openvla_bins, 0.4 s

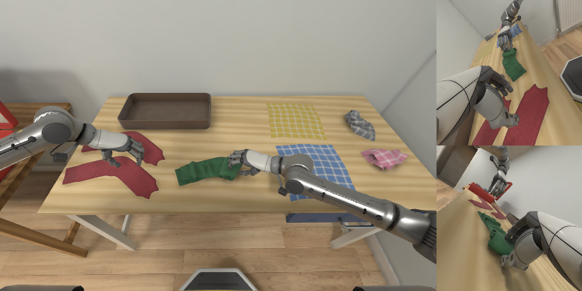R 72 93 724, -49 37 79, -77 -60 -20, 35, tips 14 25 135, 25 77 135, 7 77 135, -12 77 131. L -315 60 645, -1 64 77, -96 21 -18, 52, tips 13 -17 134, 25 -85 136, 7 -85 135, -12 -85 131. Base. Head 0 50. Camera 1467, 0 -64 -77

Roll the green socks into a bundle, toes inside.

128 130 130 128 128 128 51 129 132 128 128 124 128 128 123 128 128 123 128 128 128 128 128 128 128 127 128 128 128 128 128 128 128 128 128 128 128 128 128 128 128 128 128
